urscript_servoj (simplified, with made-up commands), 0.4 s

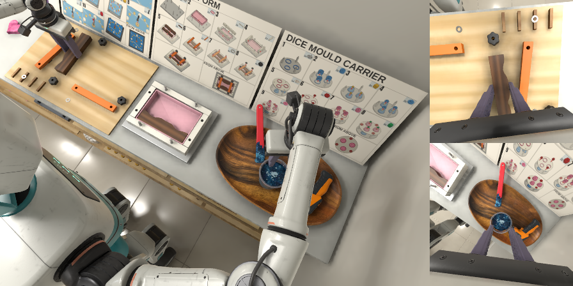R joints 129 47 -126 77 -64 91 -17, 515 -363 212, 0 0 -100, 63 -78 0, 45. L joints 103 77 -112 92 93 -81 -152, 428 490 33, 0 0 -100, -24 97 0, 41. Torso joints 381. Base. Camera 238 -361 962, 25 21 -94, 64 -77 0
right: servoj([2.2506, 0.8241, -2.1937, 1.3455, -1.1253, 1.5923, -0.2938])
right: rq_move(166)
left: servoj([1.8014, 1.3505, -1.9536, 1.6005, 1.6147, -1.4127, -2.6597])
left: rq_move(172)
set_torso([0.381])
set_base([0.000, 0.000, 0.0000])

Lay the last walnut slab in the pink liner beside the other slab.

left: servoj([1.8607, 1.3616, -1.8961, 1.6112, 1.6266, -1.5279, -2.6580])
left: rq_move(192)
set_base([0.000, 0.000, -0.0001])
